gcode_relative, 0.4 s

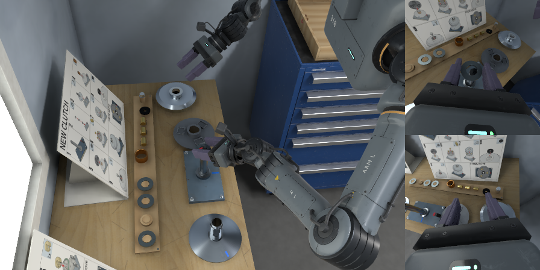R 449 -265 200, 77 29 -57, 35 -94 0, 58. L 420 30 154, 61 -58 -54, -70 -72 0, 49. Base. Camera 526 782 1073, -9 -65 -75, -99 10 3

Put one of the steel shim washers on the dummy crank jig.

T2 G91 G1 X-5.9 Y-3.9 Z-4.8 A0.0 B0.0 C0.0 S42.5
